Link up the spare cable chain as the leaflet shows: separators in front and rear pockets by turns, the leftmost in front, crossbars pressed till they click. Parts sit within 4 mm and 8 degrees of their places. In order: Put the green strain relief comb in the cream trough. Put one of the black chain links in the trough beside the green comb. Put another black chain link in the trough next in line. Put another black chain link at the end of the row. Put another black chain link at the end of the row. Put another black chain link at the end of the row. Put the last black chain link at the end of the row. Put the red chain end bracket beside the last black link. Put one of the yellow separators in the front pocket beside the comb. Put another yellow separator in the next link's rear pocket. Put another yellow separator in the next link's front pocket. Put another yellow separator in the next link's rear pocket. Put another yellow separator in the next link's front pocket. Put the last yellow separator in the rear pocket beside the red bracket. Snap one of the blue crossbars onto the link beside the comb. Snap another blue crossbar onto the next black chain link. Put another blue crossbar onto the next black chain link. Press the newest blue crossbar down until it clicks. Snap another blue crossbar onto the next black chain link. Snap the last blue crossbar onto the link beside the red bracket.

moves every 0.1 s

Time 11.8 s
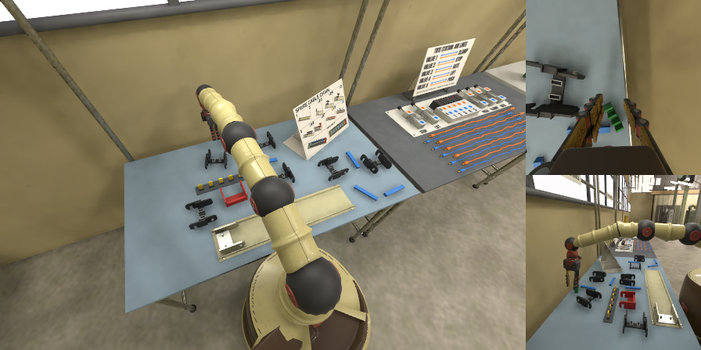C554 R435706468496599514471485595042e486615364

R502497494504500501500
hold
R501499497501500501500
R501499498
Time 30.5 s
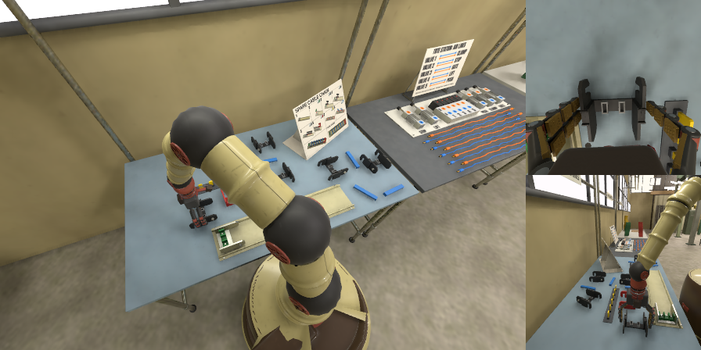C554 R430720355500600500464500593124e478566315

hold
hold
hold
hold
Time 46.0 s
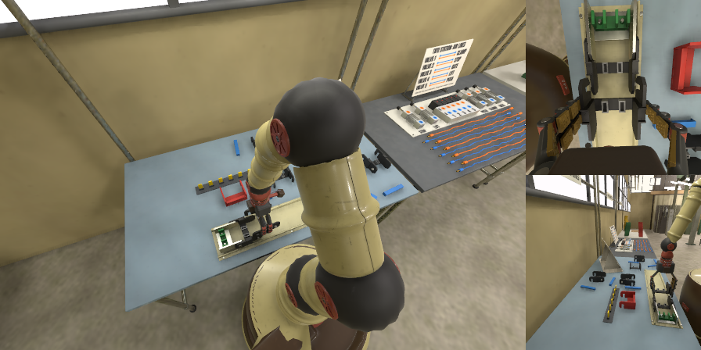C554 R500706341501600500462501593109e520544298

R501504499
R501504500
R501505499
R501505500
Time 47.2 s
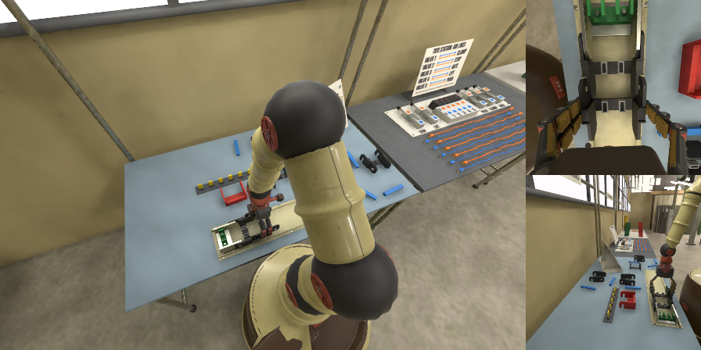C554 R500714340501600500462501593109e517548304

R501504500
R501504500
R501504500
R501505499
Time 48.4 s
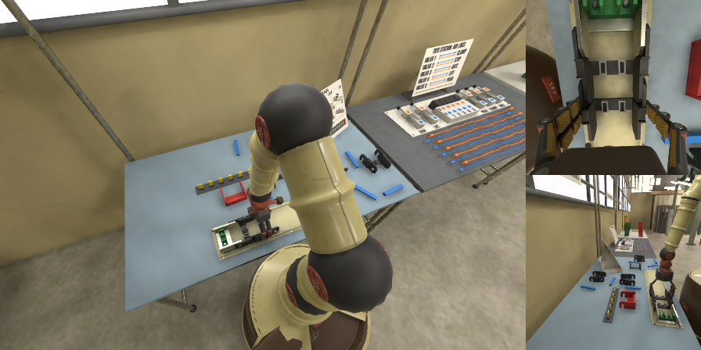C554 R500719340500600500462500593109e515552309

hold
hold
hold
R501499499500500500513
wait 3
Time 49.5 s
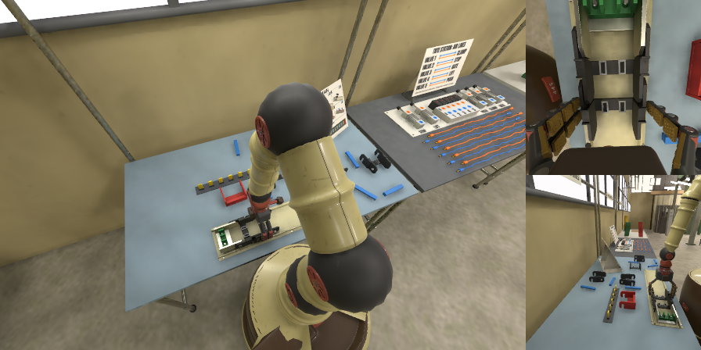C554 R500719340501600500463501593123e515552309

R500493500
R500482500
R501471507500501500500
R502466519500503500500
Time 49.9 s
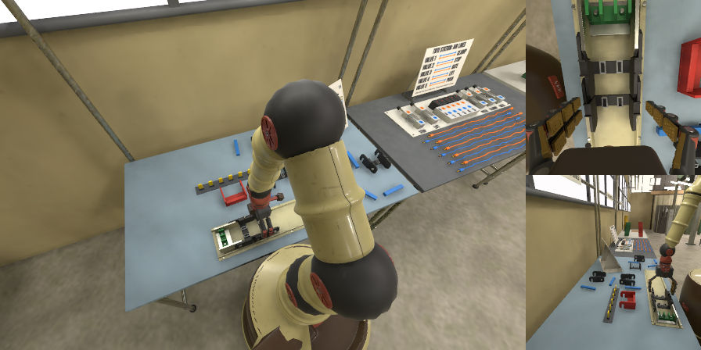C554 R500712342501600500463500593123e518548304

R501470539500508500500
R501481557500513500500
R502492567499518500500
R502498571500521500500
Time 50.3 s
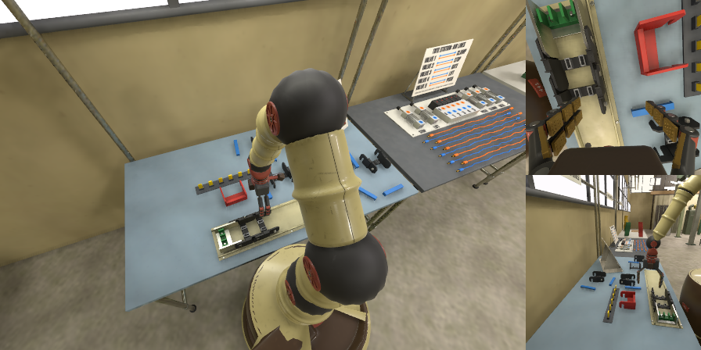C554 R500705365500600499482501598123e519547310

R502499570501524500500
R502499568501526500500
R502499568501527500500
R502500569502528499500
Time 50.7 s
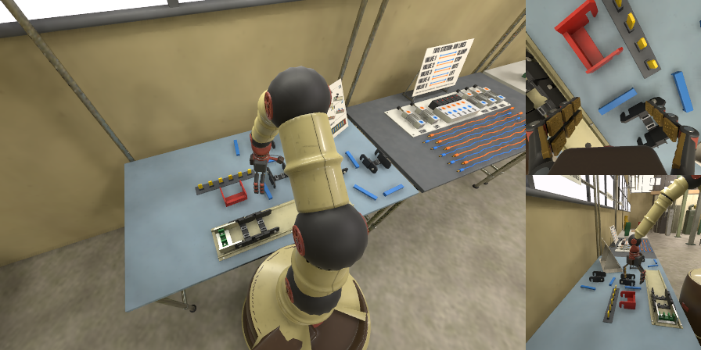C554 R501705389500600498513502599123e519555326

R502500570502529499500
R501499569502529500500
R502499569502529500500
R501499568502528500500
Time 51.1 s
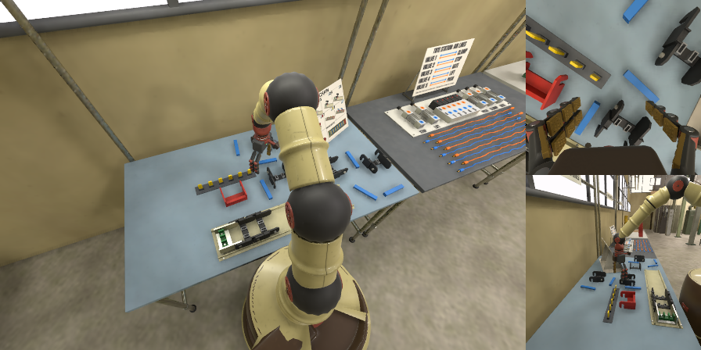C554 R501706417500600499551501586123e518566341

R501499569502527499500
R501500569501526500500
R501500568502524500500
R501500566502522500500
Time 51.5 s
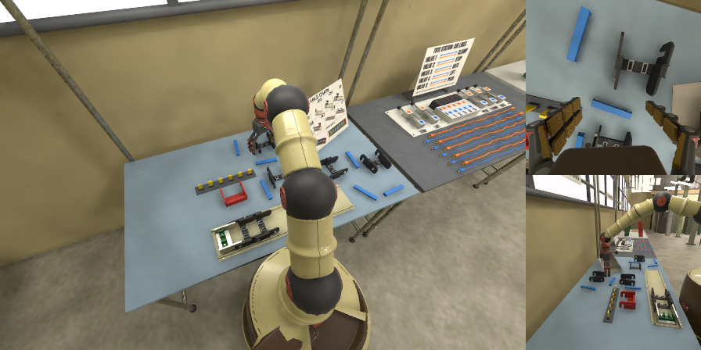C554 R501706444500600498579501562123e518581357

R500501561502518499500
R500503553502513500500
R500506540502509500500
R500507526502505500500
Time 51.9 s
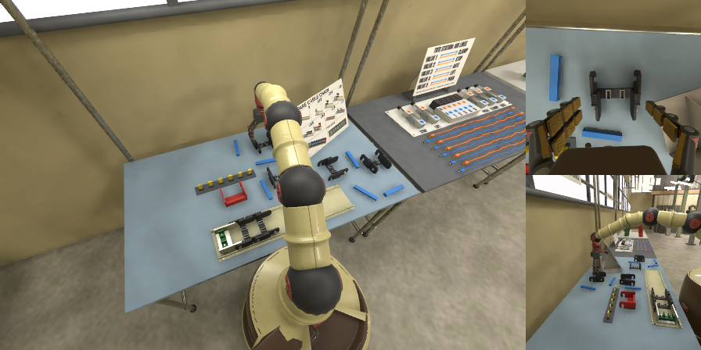C554 R502708466500600499590501544123e518601369

R499506513
R499503504
hold
R500498498
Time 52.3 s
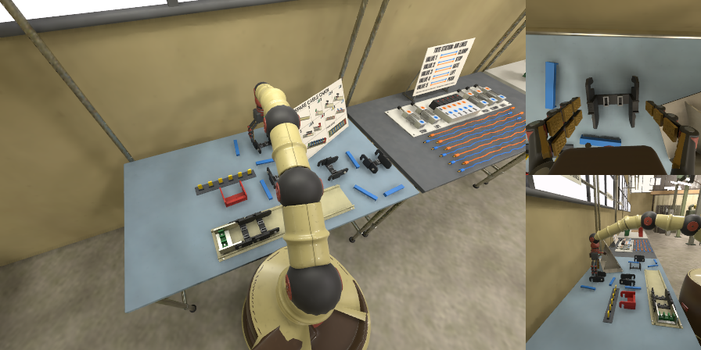C554 R502710470500600500590500543123e518606371

hold
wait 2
R499498498
hold
hold
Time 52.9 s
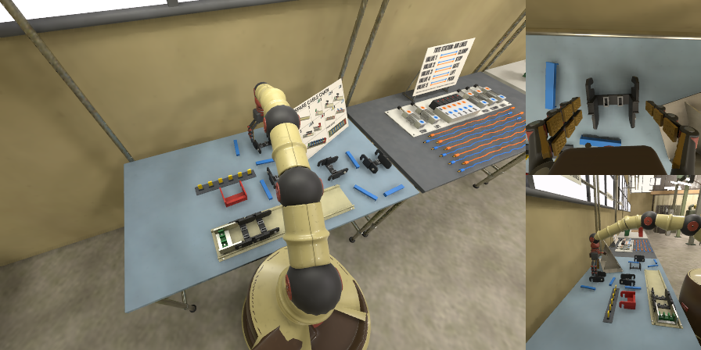C554 R501710470500600500590500543123e518606371

hold
R499504497
R499511497
R499518496
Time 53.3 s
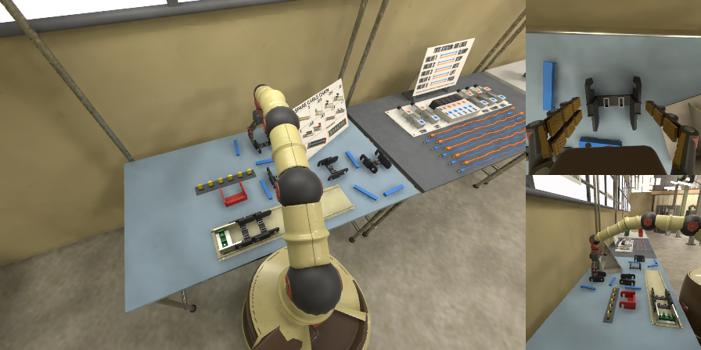C554 R501714470500600500590500543123e518607372

R500518498
R500515498
R500511498
R500504498
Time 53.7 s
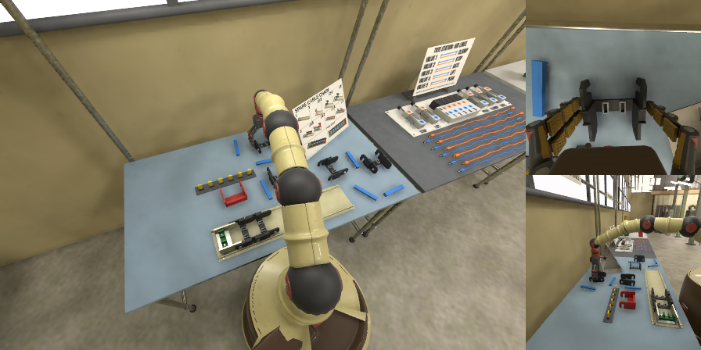C554 R501720469500600500590500543123e518611372

hold
hold
R500498498500500500479
hold
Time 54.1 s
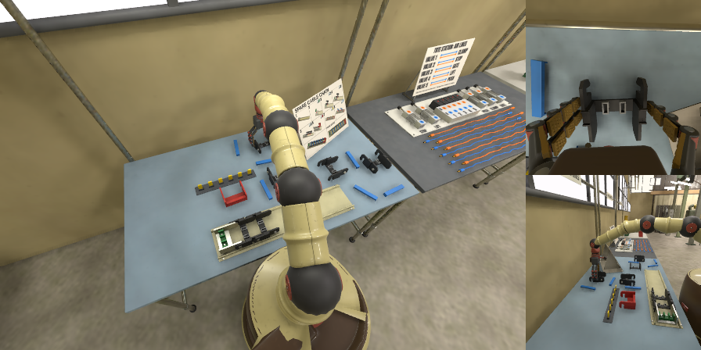C554 R501720470500600500590500543123e518612373

hold
hold
hold
hold
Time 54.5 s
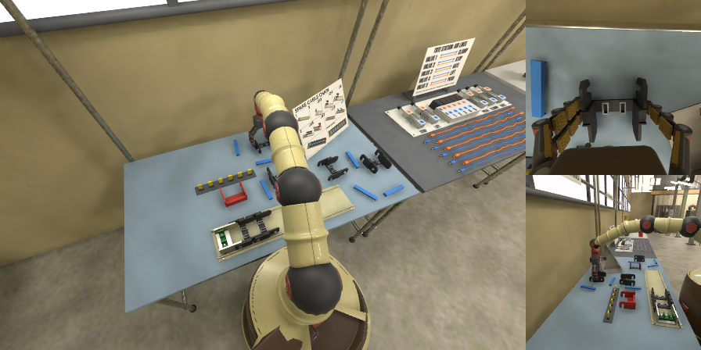C554 R501720470500600500590500543112e518612373

hold
hold
hold
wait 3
R500485498
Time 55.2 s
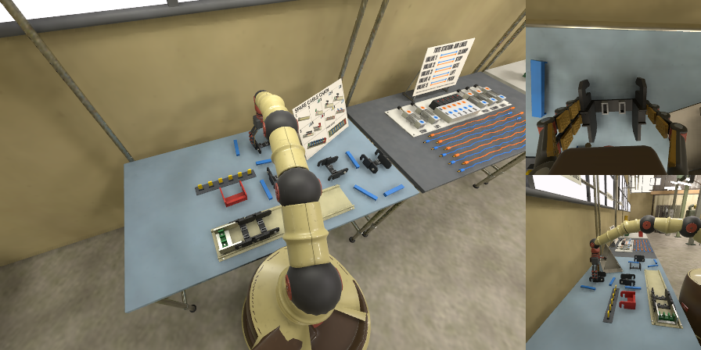C554 R501720470500600500590500543109e518612373

R500471495
R502454484501495500500
R504451468500490500500
R506460454500485500490
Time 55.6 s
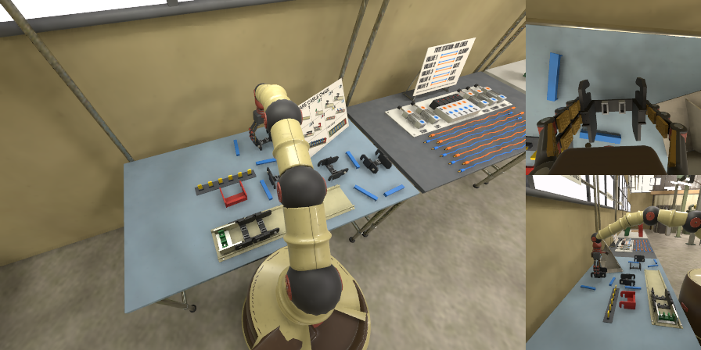C554 R502709465500600501588500547109e519596366

R507475445499483500500
R507489438498480499500
R508494432498477499500
R509497426498473500500
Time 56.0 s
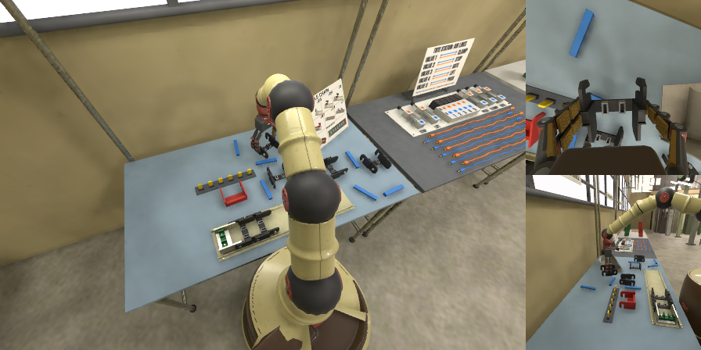C554 R504700445500600501574499567109e520575352

R510498424499471500500
R510498424499470500500
R509498424498469499500
R509498424498469499500
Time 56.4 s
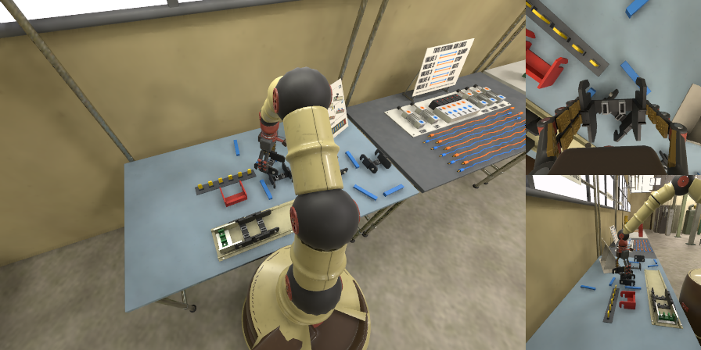C554 R509700412500600502536499593109e523559335

R509498425498469500500
R510498425498470500500
R510498424499471500500
R510499424499474500500
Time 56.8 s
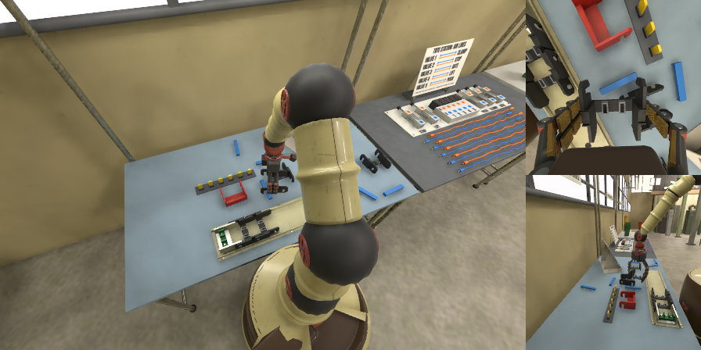C554 R513700382500600501495499600109e525549316

R510499425499476500500
R509500431498480499500
R508503440498485499500
R506507455498491500500
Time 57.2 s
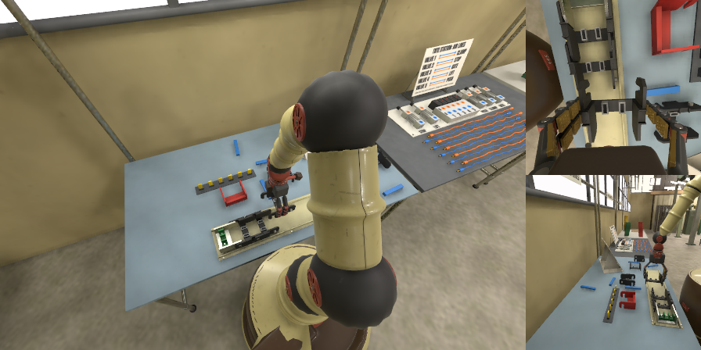C554 R516700358500600501469499595109e527543300

R504512472499495500500
R502511486
hold
R501500498
